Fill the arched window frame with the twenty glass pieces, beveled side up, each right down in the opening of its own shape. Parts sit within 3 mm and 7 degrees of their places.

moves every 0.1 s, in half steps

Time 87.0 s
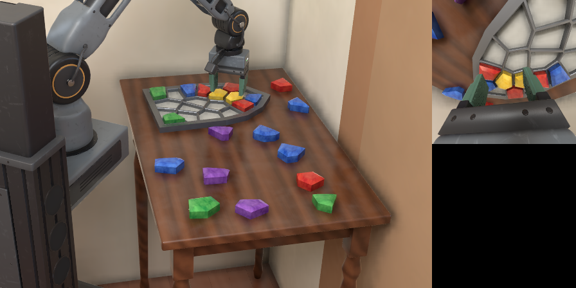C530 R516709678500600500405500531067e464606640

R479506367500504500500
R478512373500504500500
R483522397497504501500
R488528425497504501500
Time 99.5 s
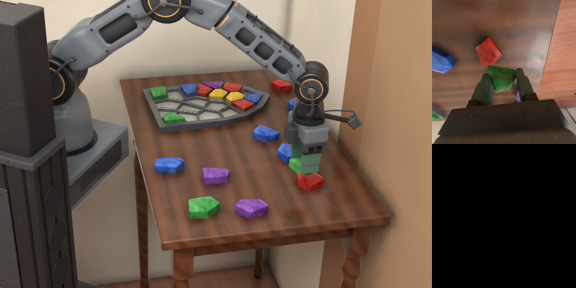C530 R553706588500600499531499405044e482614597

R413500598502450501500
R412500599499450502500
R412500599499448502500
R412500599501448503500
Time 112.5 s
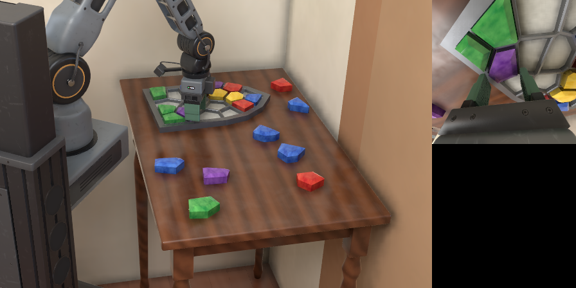C530 R495718666500600500523500597057e456598635

hold
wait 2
R500496500
R501488498500500500517
R504474495
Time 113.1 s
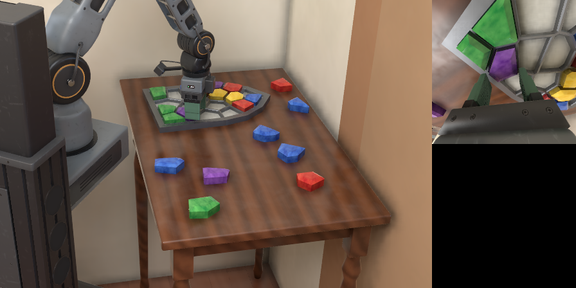C530 R495717665500600500523500597054e456597634

R513462490
R533462475500502500500
R555472458500504500500
R577484442500506500500
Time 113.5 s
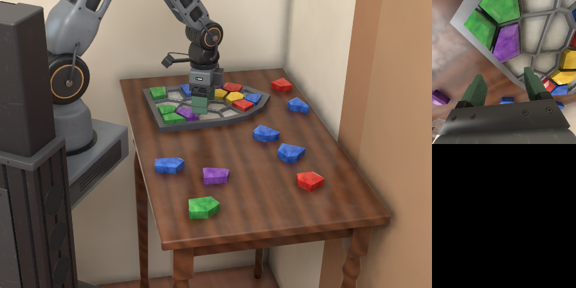C530 R502709660500600500524500597071e455595629

R593494431500508500500
R601500426497508501500
R602500424498508499500
R602500424500508500500
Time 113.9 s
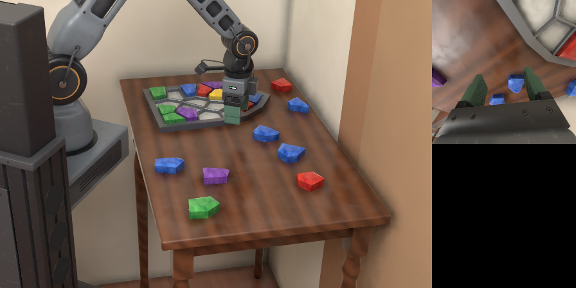C530 R520708647500600500529500596071e465599623

R603502422500508500500
R601510426498506499500
R593518431499506497500
R573526446499506497500
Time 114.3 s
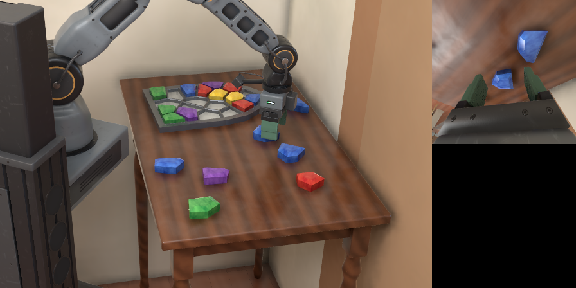C530 R545710629500600500534500594071e478609616

R553530462
R530524480498502499500
R512514492
hold
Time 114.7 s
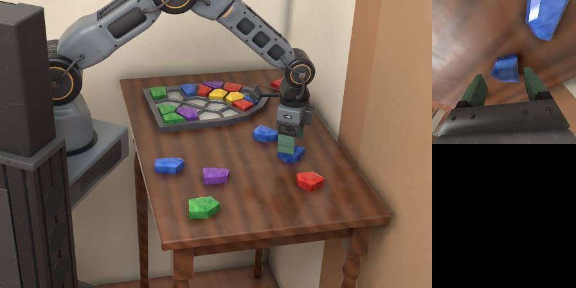C530 R552715623500600500536500593071e483615614

hold
hold
R500508500
R500516500
R500522500
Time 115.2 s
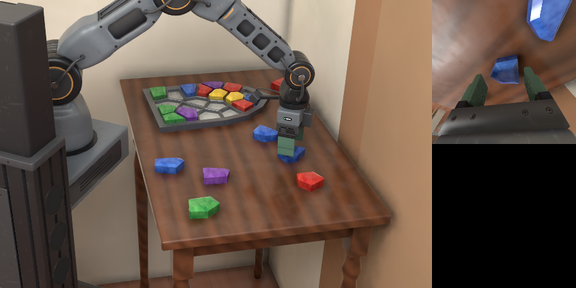C530 R552717623500600500536500593071e484616614

R499524502
R500520500
R500512500500500500478
hold
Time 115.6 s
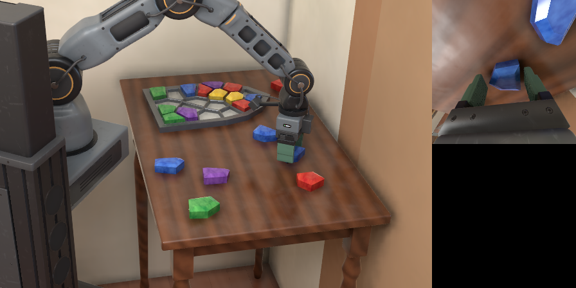C530 R552721623500600500536500593071e485618615

hold
R500500500
hold
hold
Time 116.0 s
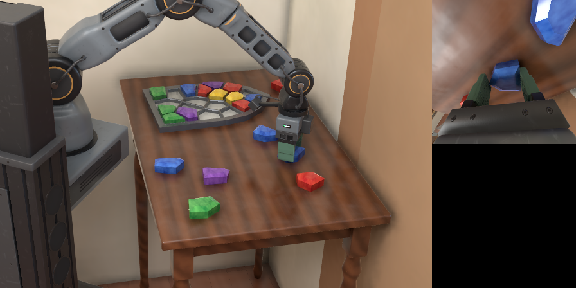C530 R552721623500600500536500593056e486618615

hold
R500494500
R500484500
R500464500
R499448502500502500500
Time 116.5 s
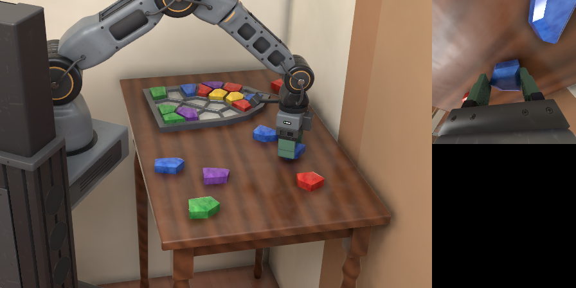C530 R552718623500600500536500593056e484616614

R495442507500508500500
R486448512502518501500
R474464526502538501500
R461482540500556500500
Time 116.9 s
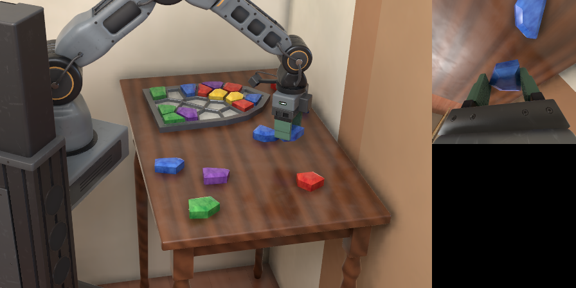C530 R549707626500600500551500586056e479610615

R450494550500572500500
R443498556502584501500
R441500557502588501500
R440500559500588500500
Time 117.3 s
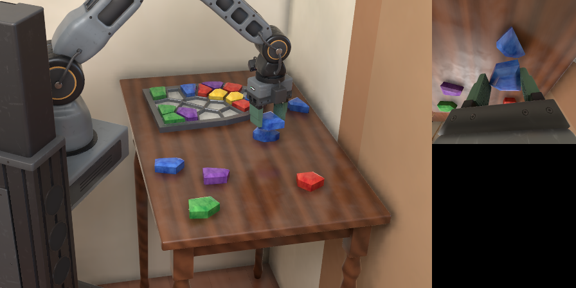C530 R539706636500600500587500550056e472604620

R440500559500590500500
R442500560502590501500
R442500560502588501500
R440498559502588501500
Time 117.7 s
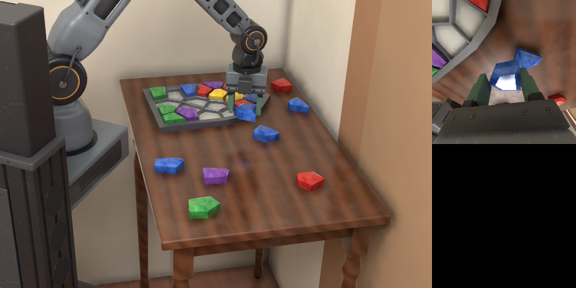C530 R524707651500600500597500477056e465600625

R440498559502590501500
R441500557502590501500
R443506558502586501500
R446512555502582501500
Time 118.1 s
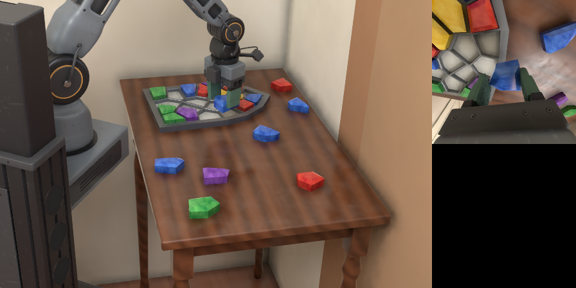C530 R513707662500600500568500427056e459598631

R457520545502568501500
R469526532500548500500
R481522518500528500500
R492512508500512500500
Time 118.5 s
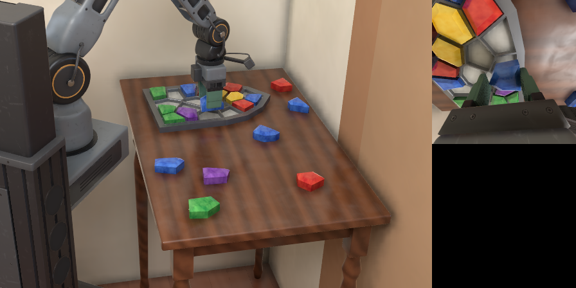C530 R504712671500600499528499404056e458599635

hold
R500500500
hold
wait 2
R500502500
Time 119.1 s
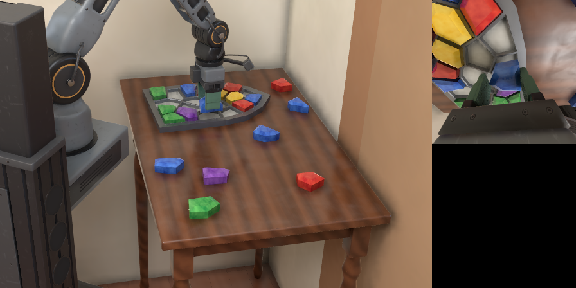C530 R504713671500600500527500404056e458599636

R501508498
R501510498
R500510500
R500510500
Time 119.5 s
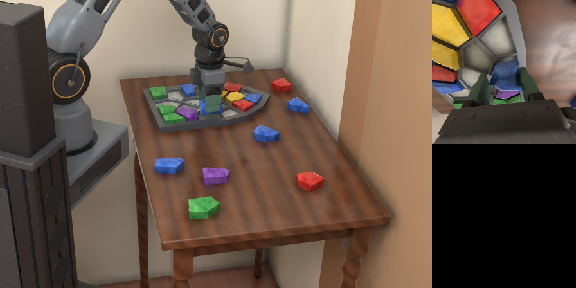C530 R504714671500600500527500404056e459600636

R500510500
R500510500
R500510500
R500510500
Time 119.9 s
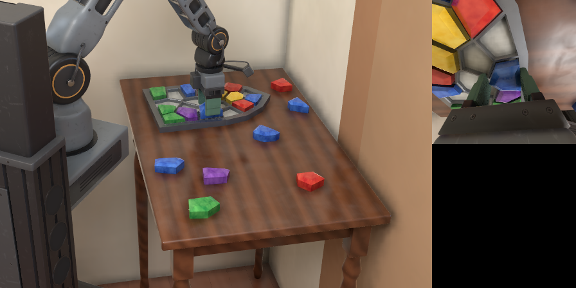C530 R504717671500600500527500404056e460602637

R500508500
R500508500
R500506500
R500504500
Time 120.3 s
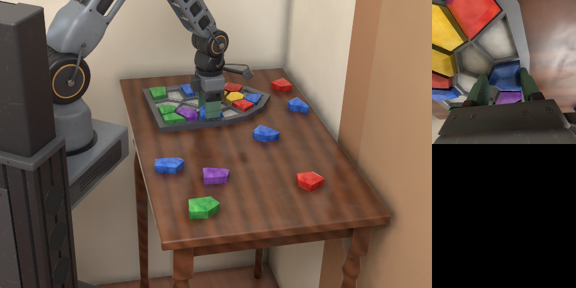C530 R504719671500600500527500404056e461603638

R500504500500502500510
R500502500500502500505
hold
hold
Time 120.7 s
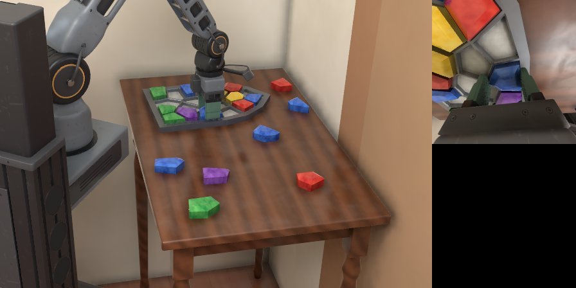C530 R504719671500600500526500404060e462603638

hold
hold
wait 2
R500494500
R500484500500500500523
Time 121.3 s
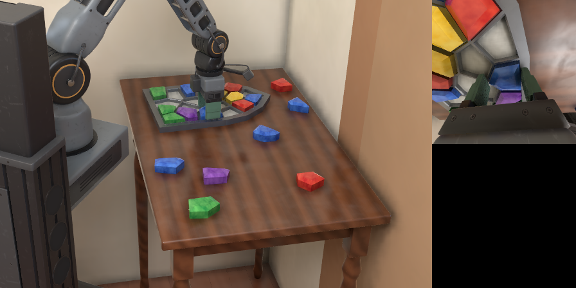C530 R504719671500600500526500404061e461603638

R500466496
R498452488500502500500
R498452464500512500500
R496462438500522500500
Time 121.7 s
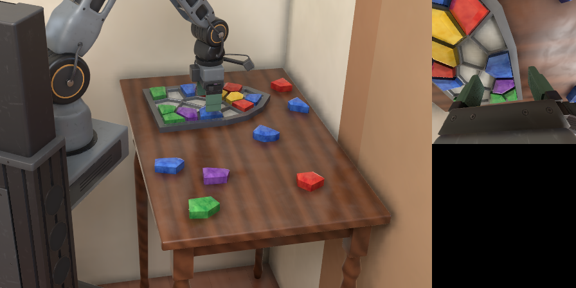C530 R503709666500600500520500402084e457597633

R497480405502530501500
R496494381500538500500
R494500367499544502500
R493500364500544500500
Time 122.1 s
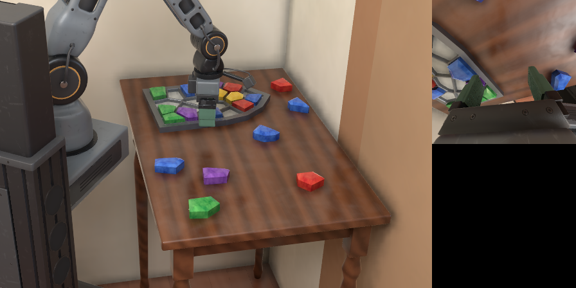C530 R503707643500600501495501400084e453592621

R494500362498544499500
R494500361497546501500
R496500361497546501500
R496502361498544499500
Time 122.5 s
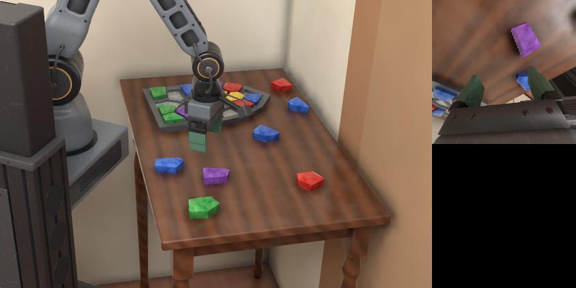C530 R502707610500600501459501409084e450589609

R494500362498544499500
R494502362497546501500
R495508363497544501500
R497518370498542499500
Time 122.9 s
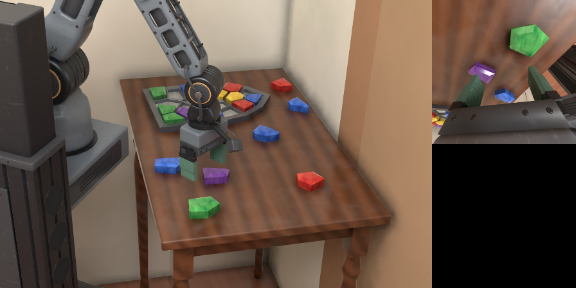C530 R500709580500600501431501428084e451590598

R495528394498534499500
R497532420497526501500
R500526454497514501500
R502516481500506500500
